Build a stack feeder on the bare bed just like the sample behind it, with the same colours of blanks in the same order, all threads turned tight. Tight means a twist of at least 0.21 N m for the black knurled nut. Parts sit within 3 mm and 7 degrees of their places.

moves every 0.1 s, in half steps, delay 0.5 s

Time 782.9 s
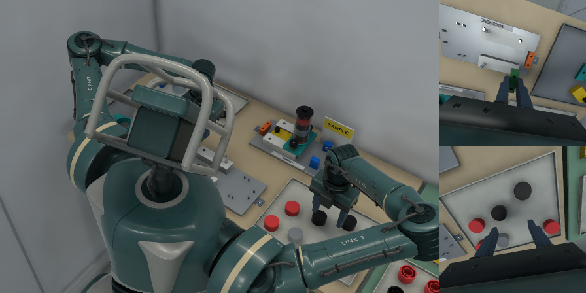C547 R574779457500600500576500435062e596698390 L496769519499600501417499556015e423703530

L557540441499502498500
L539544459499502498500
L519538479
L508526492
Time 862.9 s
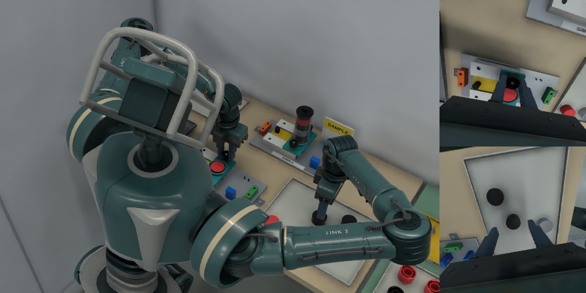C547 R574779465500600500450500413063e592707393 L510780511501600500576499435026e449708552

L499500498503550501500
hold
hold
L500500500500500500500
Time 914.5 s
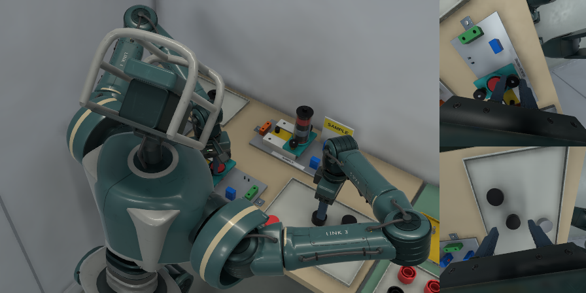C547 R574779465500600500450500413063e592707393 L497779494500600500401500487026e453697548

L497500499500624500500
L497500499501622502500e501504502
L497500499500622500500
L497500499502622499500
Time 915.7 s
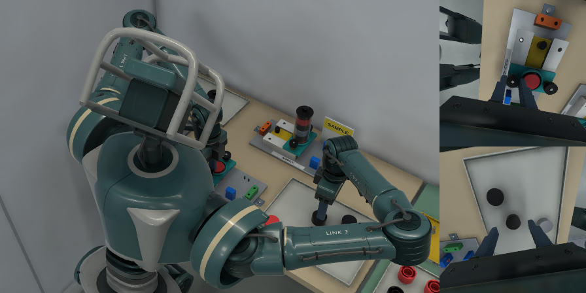C547 R574779465500600500450500413063e592707393 L497779494500600499567501574026e452701550

L497500499500622500500
L497500499500622500500
L497500499500622500500
L497500499500622500500e500502500
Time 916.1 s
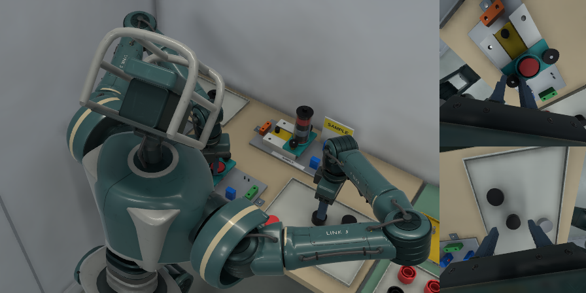C547 R574779465500600500450500413063e592707393 L497779494499600499600501496026e452702550

L497500499500624500500
L497500499500622500500
L497500499500620500500e502504499
L497500499500606500500
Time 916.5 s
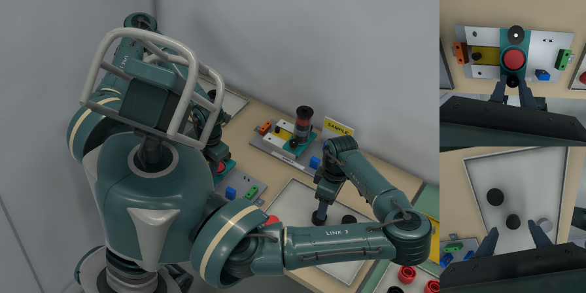C547 R574779465500600500450500413063e592707393 L497779494499600499554500416026e452704550

L497500499500586500500
L497500499500552500500
hold
hold
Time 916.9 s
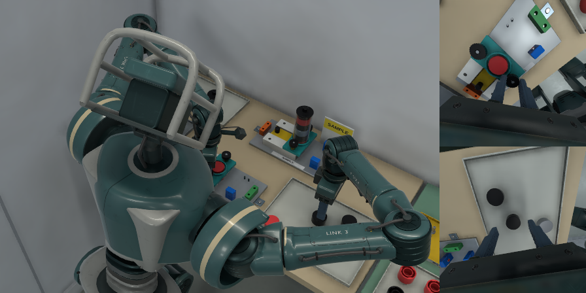C547 R574779465500600500450500413063e592707393 L497779494499600500481500402026e452705551

hold
L497500499500472500510
L497500499500440500500e503496496
L499500498500412500500
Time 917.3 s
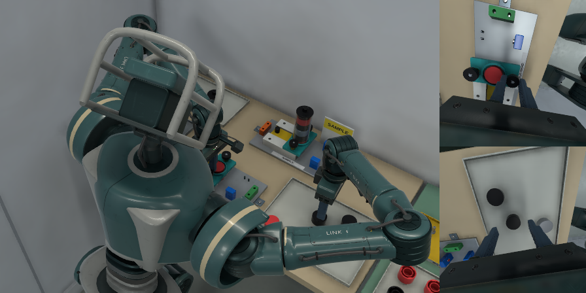C547 R574779465500600500450500413063e592707393 L497779494499600500436499423026e452705551

L500500500500396500500
L500500500500390500500e503494496
L500500500500386500500
L500500500500386500500
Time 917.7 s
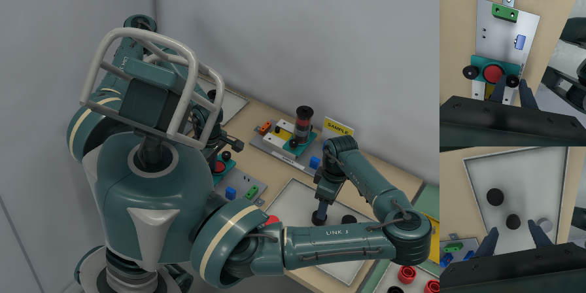C547 R574779465500600500450500413063e592707393 L497779494499600500453499412036e452705551

L500500500500386500500e500494500
L500500500500386500500
L500500500500388500500
L500500500499386498500e499494498
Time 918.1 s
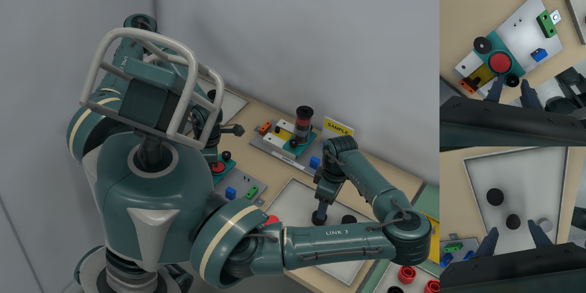C547 R574779465500600500450500413063e592707393 L497779494499600500517500402036e452705551

L500500500499388498500
L500500500499386498500
L500500500500388500500e503492496
L500500500500388500500
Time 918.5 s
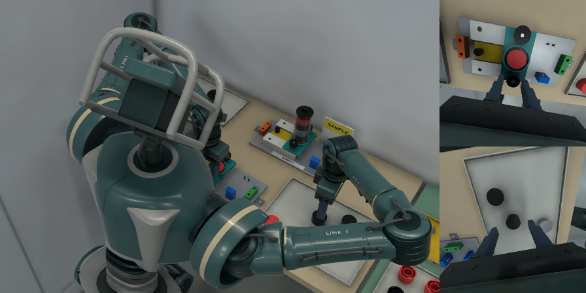C547 R574779465500600500450500413063e592707393 L497779494499600500584501445036e452703550

L500500500500388500500
L500500500499402498500e499494498
L500500500500428500479
L500500500500484500500
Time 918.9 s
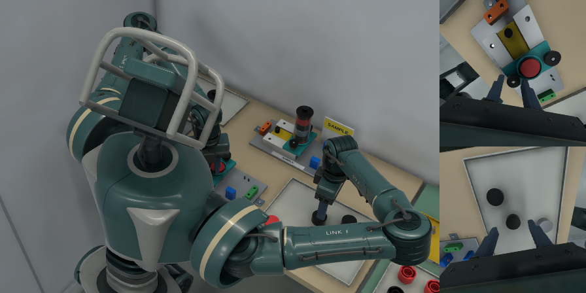C547 R574779465500600500450500413063e592707393 L497779494500600500597500523036e452703550

L500500500500542500500
L499500498500588500500
L499500498500608500500
L499500498500616500500e500502500
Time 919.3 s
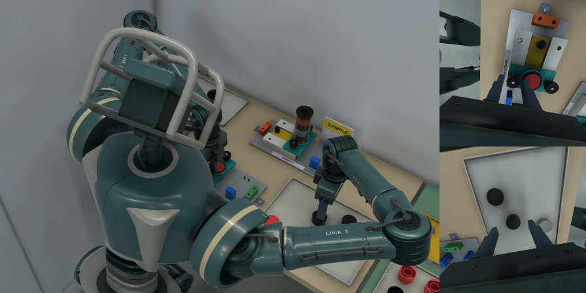C547 R574779465500600500450500413063e592707393 L497779494500600500557500582036e452701550

L498500496500618500500
L498500496501620502500
L498500496501620502500
L498500496501620502500
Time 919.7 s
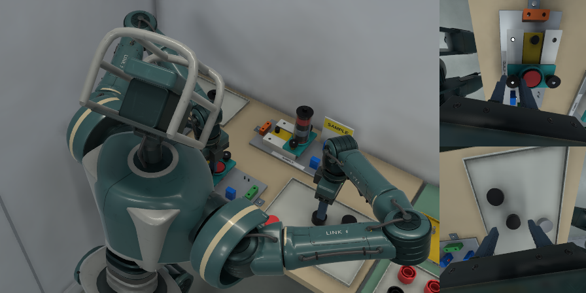C547 R574779465500600500450500413063e592707393 L497780494500600500581500559026e452702550

L496500497499618503500e500502500
L496500497499618503500
L496500497501618502500
L496500497501604502500
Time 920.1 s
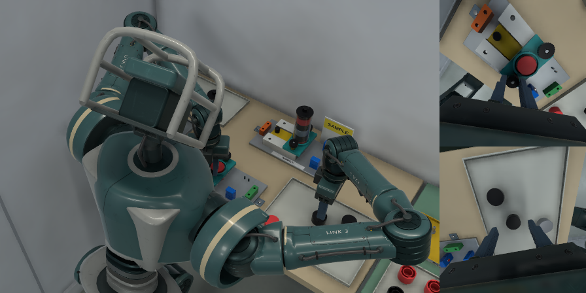C547 R574779465500600500450500413063e592707393 L497780494500600500598500480026e452703550

L496500497501586502500e504498498
L496500497501568502500
L497498499501554502500
L499498498500538500500
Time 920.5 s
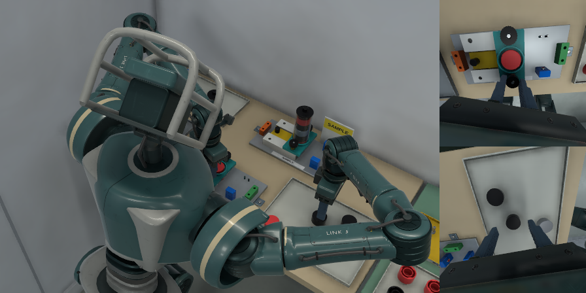C547 R574779465500600500450500413063e592707393 L497780494500600500552499414026e452704551

L502498499500526500500
L501500497500520500500
L501500497500518500500
L501500497500518500500
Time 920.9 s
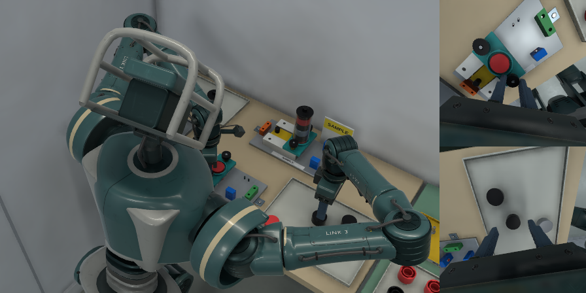C547 R574779465500600500450500413063e592707393 L497780494500600500499500400027e452704551

L501500497500518500500
L499500498500518500500
L499500498500518500500
L499500498500518500500
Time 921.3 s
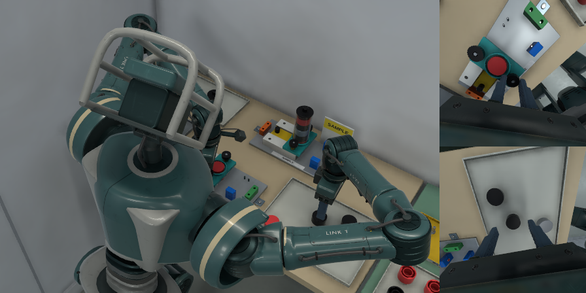C547 R574779465500600500450500413063e592707393 L497780494499600500481500402026e452705551

L501500497500518500500
L501500497498518501500
L501500497498518501500
hold
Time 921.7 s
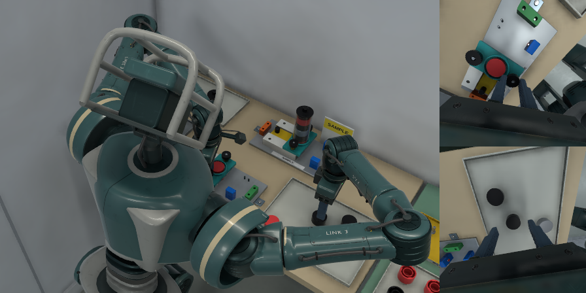C547 R574779465500600500450500413063e592707393 L497780494499600500472500404026e452705551

hold
hold
L499498498500504500510
hold
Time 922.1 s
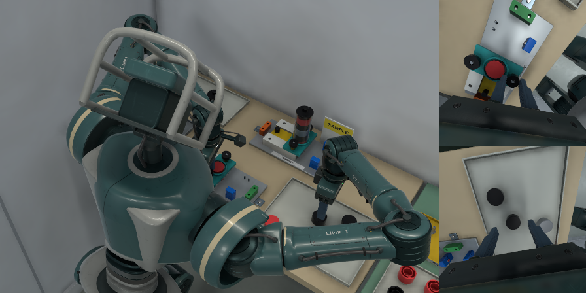C547 R574779465500600500450500413063e592707393 L497780494499600500462500407027e452705551

hold
hold
L500494500
L500482500
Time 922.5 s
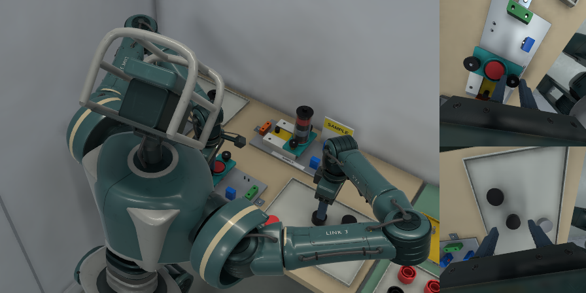C547 R574779465500600500450500413063e592707393 L497780494499600500460500408027e452705551

L498470510500494500500
L496462524500486500500
L493460550500476500500e438480506
L488458581500464500500e410486506
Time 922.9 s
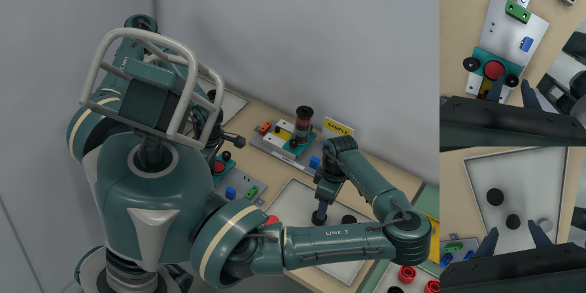C547 R574779465500600500450500413063e592707393 L497779494499600500458500409037e452705551

L484458608500456500500e393496503
L479462621500454500500
L479466630500454500500
L478470633503454501500
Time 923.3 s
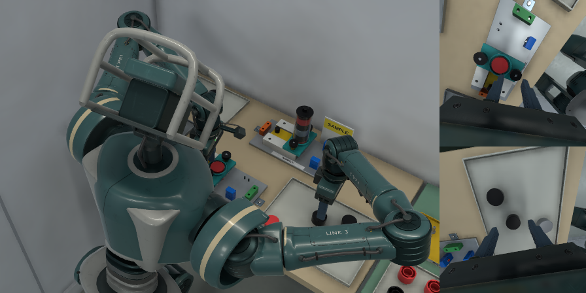C547 R574779465500600500450500413063e592707393 L496773497499600500464500407037e449703551

L479474635503456501500
L479476635503456501500
L478480638501456502500e472504493
L479484635503458501500e489498496
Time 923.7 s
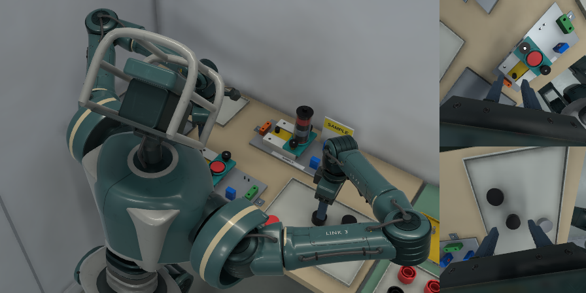C547 R574779465500600500450500413063e592707393 L493764519500600499494499400037e428702552

L479490635503458501500
L480494637503456501500
L478500638503456501500
L480506637503456501500
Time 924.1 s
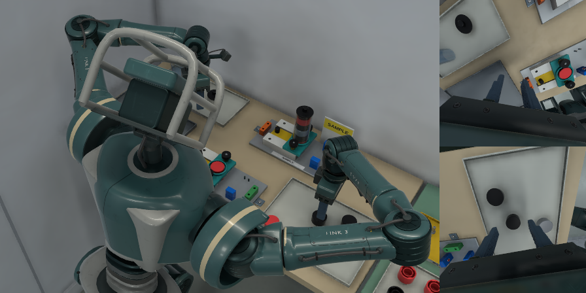C547 R574779465500600500450500413063e592707393 L489758551500600499530499405037e414705550

L480516637503452501500
L481528634503452501500e567504514
L482546618504454503500
L486566598504456503500
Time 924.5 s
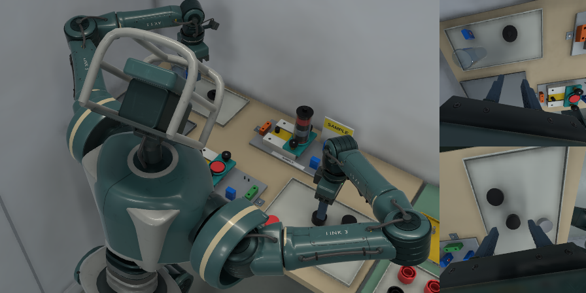C547 R574779465500600500450500413063e592707393 L485757575500600499554499416037e414706550

L493578563503468501500
L499578534504484500500
L501562511
L501542502
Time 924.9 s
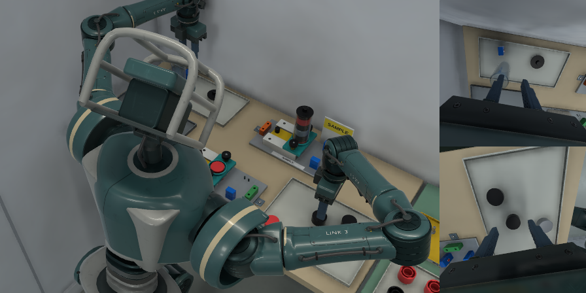C547 R574779465500600500450500413063e592707393 L481760603500600498579499439037e424707552

L503524501
L503512501500500500500
hold
hold
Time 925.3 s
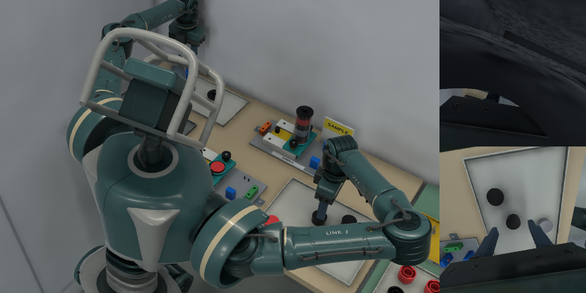C547 R574779465500600500450500413063e592707393 L479775614500600499589500455037e435714554

hold
hold
L500508500
L499516498500500500495
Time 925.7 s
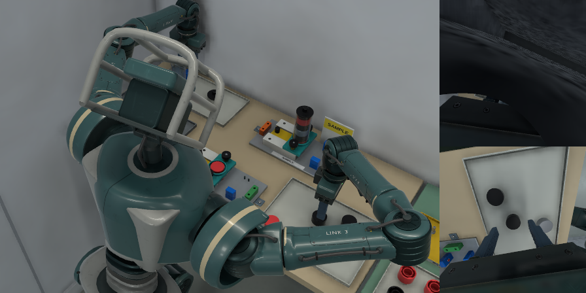C547 R574779465500600500450500413063e592707393 L480780614500600500589500455037e435716554

L499528498500502500500
L499532498
L499528498
L500516500
L500506500
hold
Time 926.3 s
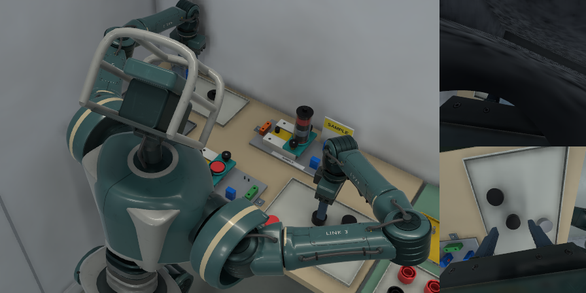C547 R574779465500600500450500413063e592707393 L480782614500600500589500455032e435717554

L500500500500500500477
L500502500
hold
hold
